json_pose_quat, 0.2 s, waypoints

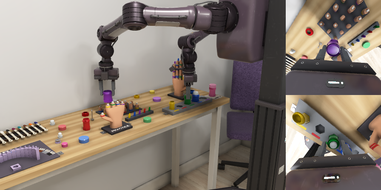R 366 13 825, -1 -1 -100, 68 -73 1, 49. L 525 422 892, 0 0 -100, -75 -66 0, 46. Base. Camera -686 1259 1364, 71 -63 -31, -66 -75 -1
{"right": {"position": [0.366, 0.013, 0.825], "rotation": [0.006, 0.931, 0.365, -0.005], "gripper": 0.049}, "left": {"position": [0.525, 0.422, 0.892], "rotation": [0.002, 0.911, -0.412, 0.000], "gripper": 0.046}, "base": [0.000, 0.000, 0.000]}

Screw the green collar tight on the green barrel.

{"right": {"position": [0.366, 0.012, 0.841], "rotation": [0.004, 0.930, 0.367, -0.003]}, "left": {"position": [0.520, 0.404, 0.893], "rotation": [0.001, 0.911, -0.412, 0.001], "gripper": 0.042}}
